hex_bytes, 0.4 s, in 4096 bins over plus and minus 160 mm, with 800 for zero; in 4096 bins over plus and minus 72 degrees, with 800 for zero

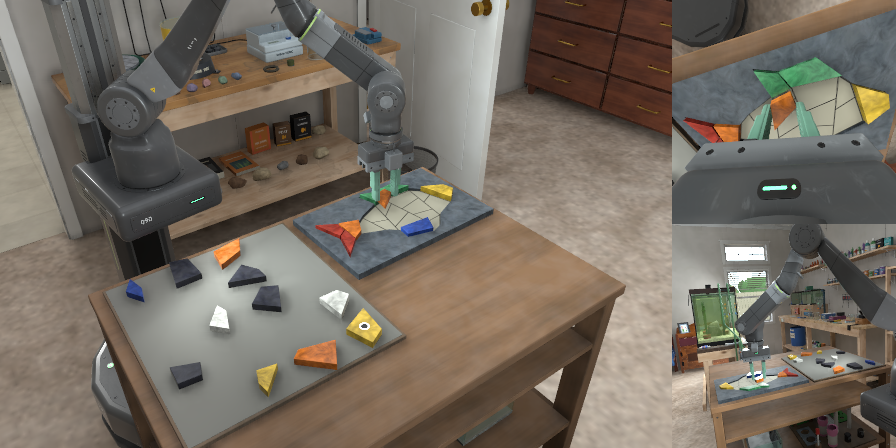R 86 673 1108, 0 100 -1, 91 0 41, 35. Base. Camera 719, -2 56 83, 100 3 0

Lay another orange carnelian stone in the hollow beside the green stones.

7F880C83D7FD7E2802FFF800800800
